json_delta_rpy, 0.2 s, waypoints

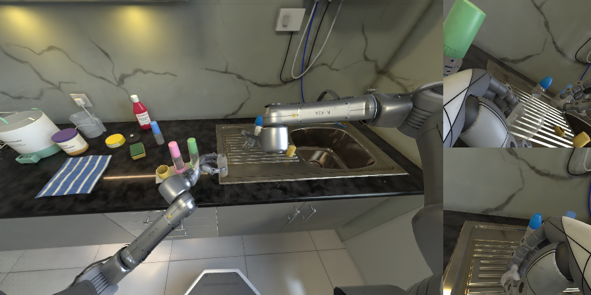R 624 -131 1005, 27 32 -91, 92 -38 14, 11, tips 16 36 134, 25 63 135, 7 63 135, -11 45 63. L 550 -15 957, 19 -93 -31, -98 -20 1, 33, tips 15 -26 133, 25 -75 135, 7 -76 135, -12 -75 131. Camera 137 -3 1466, 71 -2 -70, -3 -100 0

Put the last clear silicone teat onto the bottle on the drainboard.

{"right": {"position": {"x": -27.1, "y": 44.0, "z": 21.9}, "rotation": {"roll": -0.9, "pitch": 1.1, "yaw": 0.5}, "grip": 0.00, "thumb": {"thumb_x": -1.0, "thumb_y": 6.0, "thumb_z": -2.0}, "index": {"index_x": -0.9, "index_y": -4.3, "index_z": -1.5}, "middle": {"middle_x": 0.0, "middle_y": -0.6, "middle_z": -0.2}, "ring": {"ring_x": 0.0, "ring_y": 0.0, "ring_z": -0.1}}, "left": {"position": {"x": -0.1, "y": 0.1, "z": 0.1}, "grip": 0.18, "thumb": {"thumb_x": 0.0, "thumb_y": -39.0, "thumb_z": -16.0}, "index": {"index_x": -2.6, "index_y": 22.4, "index_z": -7.1}, "middle": {"middle_x": -1.1, "middle_y": 11.9, "middle_z": -3.4}, "ring": {"ring_x": -0.1, "ring_y": 6.8, "ring_z": -1.9}}}
